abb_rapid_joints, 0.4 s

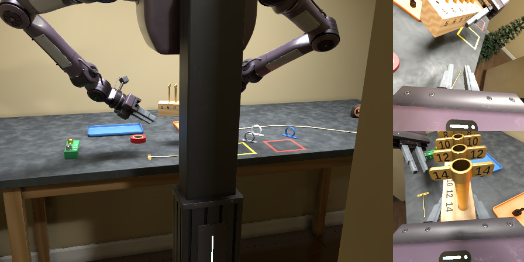R joints 29 59 -72 100 -18 12 -142, 433 -93 141, 29 80 -53, 94 -34 -1, 50. L joints 70 52 -125 100 -2 23 -103, 374 66 132, 0 -84 -55, -84 -30 46, 21. Torso joints 944. Base. Camera -1028 300 543, 91 -27 -31, -27 -96 2
T_ROB_R: MoveAbsJ [29.3,58.9,-71.9,100.0,-17.8,12.1,-141.9], vmax, fine, tool0;
T_ROB_R: g_MoveTo 49.9;
T_ROB_L: MoveAbsJ [69.7,52.1,-125.2,99.9,-2.3,22.9,-103.1], vmax, fine, tool0;
T_ROB_L: g_MoveTo 20.9;
Set_torso [943.9];
Set_base [0.0,0.0,0.0];

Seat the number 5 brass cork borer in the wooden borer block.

T_ROB_R: MoveAbsJ [29.2,58.9,-71.9,99.8,-17.5,12.5,-142.0], vmax, fine, tool0;
T_ROB_R: g_MoveTo 39.8;
T_ROB_L: MoveAbsJ [62.6,46.8,-127.4,93.4,-0.8,23.5,-140.3], vmax, fine, tool0;
Set_torso [945.3];
Set_base [0.0,-0.2,0.0];
